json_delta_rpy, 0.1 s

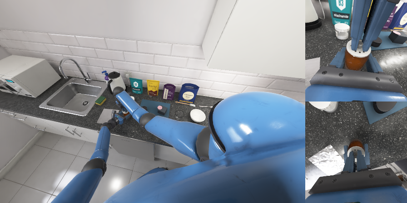R 659 -73 101, 0 -1 -100, -82 -58 0, 12. L 661 -78 49, 46 -82 -34, -87 -49 0, 60. Base. Head -29 50. Camera 100 -37 825, 56 -31 -77, -48 -88 0

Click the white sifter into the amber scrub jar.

{"right": {"grip": 0.00}, "left": {"grip": 0.53}}
